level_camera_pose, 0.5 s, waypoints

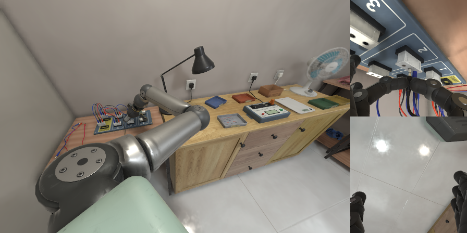R 481 557 -187, 0 100 0, -71 0 71, 126, tips 0 -75 145, 23 74 147, 0 74 147, -23 74 147. L -310 500 618, -55 77 31, -46 2 -89, 1, tips 0 11 130, 23 -77 145, 0 -8 132, -23 -79 145. Base. Head 45 38. Camera 551, 0 62 79, 100 0 0
R620639203500600500429500571126t500500500i500500500m500500500r500500500 L422625405445577531454502411001t500500500i500500500m500500500r500500500 B500500500 E500500

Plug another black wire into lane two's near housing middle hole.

L422628404445577531454503411000t500488491i500499500m500519486
